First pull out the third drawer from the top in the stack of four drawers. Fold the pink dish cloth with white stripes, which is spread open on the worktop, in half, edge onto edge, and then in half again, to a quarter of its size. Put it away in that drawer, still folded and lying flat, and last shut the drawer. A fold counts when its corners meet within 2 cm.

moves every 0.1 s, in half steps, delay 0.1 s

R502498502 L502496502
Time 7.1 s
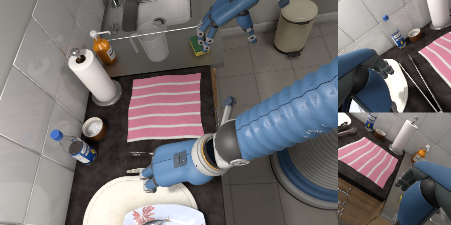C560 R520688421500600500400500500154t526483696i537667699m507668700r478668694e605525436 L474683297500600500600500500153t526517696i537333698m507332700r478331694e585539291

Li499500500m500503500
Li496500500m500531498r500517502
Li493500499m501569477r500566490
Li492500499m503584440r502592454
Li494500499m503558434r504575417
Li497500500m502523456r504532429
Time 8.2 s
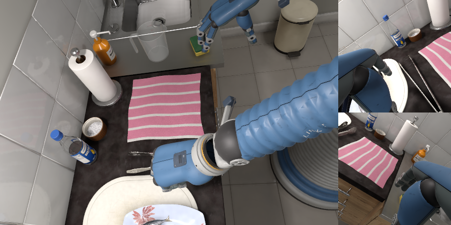C560 R520688421500600500400500500154t526483696i537667699m507668700r478668694e605526436 L474683297500600500600500500109t527517696i527334698m510430621r482435607e585539291

L584488508516468488500t500487501i499511501
R504496501 L611488511522458485500i499513500
L627496510525452480500i500512500
L633510510527450478500i500512500
L630528506529450478500t500496498i500512500
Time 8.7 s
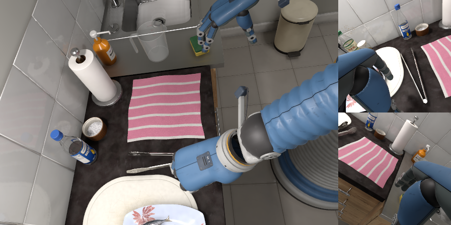C560 R521688421500600500400500500154t526483696i537667699m507668700r478668694e605525436 L495682299507598517595488528082t527501699i526356700m510430620r482435607e597530296

L628546504531452477500t500489500i500512500
L621566501531452477500t500488500i500512500
L615586502533452477500t500488500i500512500
L602604506533454479500t500489500i500512500
L588618510534454481500t500489500i500511500
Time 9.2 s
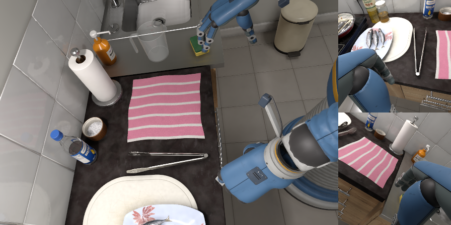C560 R520688421500600500400500500154t526483696i537667699m507668700r478668694e605526436 L522695302509589544575465556058t527487698i526375700m510430620r482435607e596531283

L571628514534454481500t500489500i500505500
L557636520536454483500t500490500i500504500
L542638524534454483500t500490500
L530634528532456485500t500501500
L518628530530458486500t500492499i501512498m500500497r500500497e439674379
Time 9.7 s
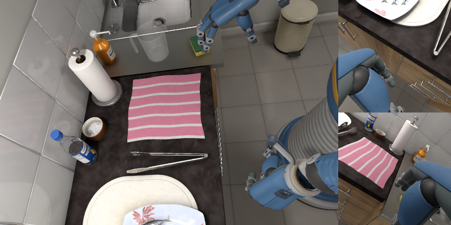C560 R520688421500600500400500500154t526483696i537667699m507668700r478668694e605526436 L535724307500573568547440565037t527470698i527383700m510430620r482435607e578560249

L508622531531460488500t500497500i500501500m500499500r500500499e448672404
L502620532529460488500t501487499i501508499m500500498r500500498e452666434
L497618533529460488500t500498501i499496501m500500502r500500502e459662453
L493616535529460488500e467660464
L489614536529460488500e474660475
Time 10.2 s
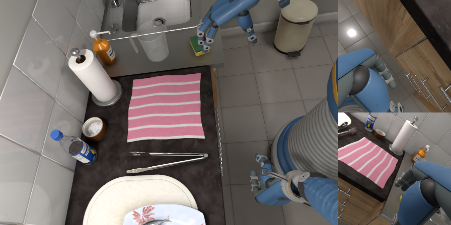C560 R520688421500600500400500500154t526483696i537667699m507668700r478668694e605526436 L535752315483556581520421558028t527463698i528387700m510431619r482435606e569598232

L487612536529460488500t500501500e483654480
L485612534528460486500e489654491
L483610535528462486500e497650496
L481610535528462486500e504646501
L480606533528462486500e515648504
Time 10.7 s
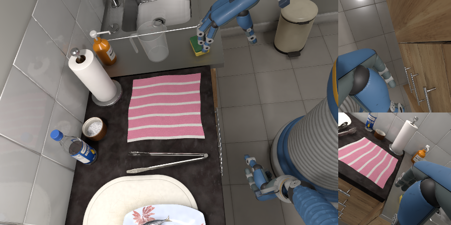C560 R520688421500600500400500500154t526483696i537667699m507668700r478668694e605526436 L530777324463539584495408540031t527465698i527385700m510430620r482435607e569633228

L480602531526464486500e525644505
L480600529524464486500e531638508
L480594527524466486500e538632511
L481590525524468486500e543626516
L483580521522472487500e547614516
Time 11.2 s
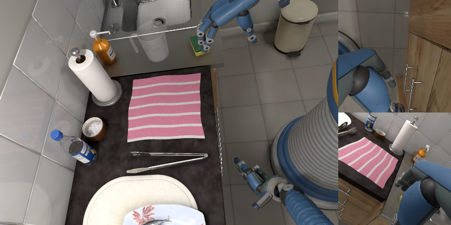C560 R520688421500600500400500500154t526483696i537667699m507668700r478668694e605526436 L524800330443526578476404515031t527465698i527385700m510430620r482435607e578665227

L486568516517476490500e547600516
L491546511511482492500
L495522509
hold
hold
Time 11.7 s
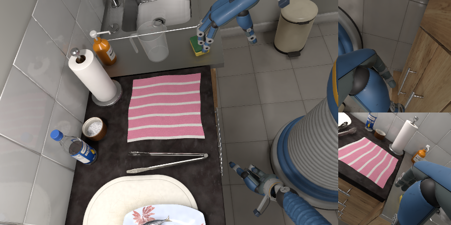C560 R520688421500600500400500500154t526483696i537667699m507668700r478668694e605526436 L521812332433521571469405500031t527465698i527385700m510430620r482435607e587679228

L501496504
hold
hold
hold
L501494506
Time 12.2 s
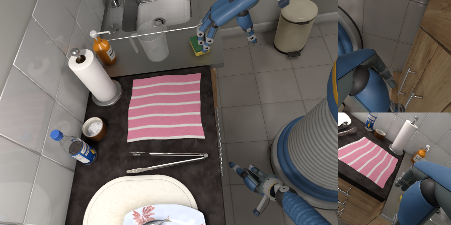C560 R520688421500600500400500500154t526483696i537667699m507668700r478668694e605526436 L520812332433522571469405500031t527465698i527385700m510430620r482435607e586679229

L503492506
hold
hold
hold
L496498503500502502500t500498500i500502500
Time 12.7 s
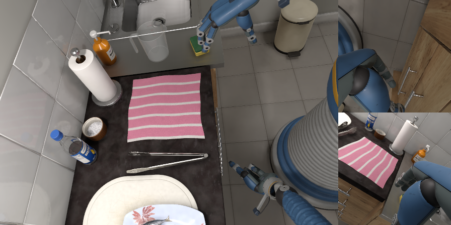C560 R520688421500600500400500500154t526483696i537667699m507668700r478668694e605526436 L521811333433522571469405500031t527465698i527385700m510430620r482435607e585678229

L481504511503508506500t500493500i501506500
L462512519503516510500
L451518523506520513500t499494500i500506500
L449518523504522514500t500495500i500506500
L454518519504516512500t500495500i500506500
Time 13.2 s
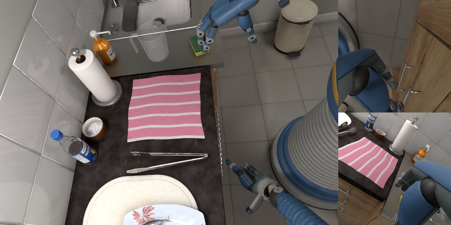C560 R520688421500600500400500500154t526483696i537667699m507668700r478668694e605526436 L514813337440516578475403500020t526458698i528392700m510431620r482435607e595691231

L458512518501510510500t500495500i500506500
L465510521t500495500i501506500
L467506523500500502500t500495500i501506500
L478502517t500495500i501506500
Lt499494500i500506500
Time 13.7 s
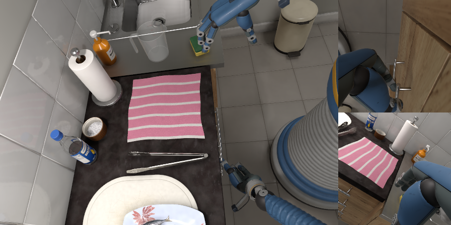C560 R520688421500600500400500500154t526483696i537667699m507668700r478668694e605526436 L505816342445511583479402500008t527450698i529401700m510430620r482435607e598700238

Lt499495500i500506500
Lt500494500i500503500
L500496502t500494499i500501499
Lt500494499
Lt500495500
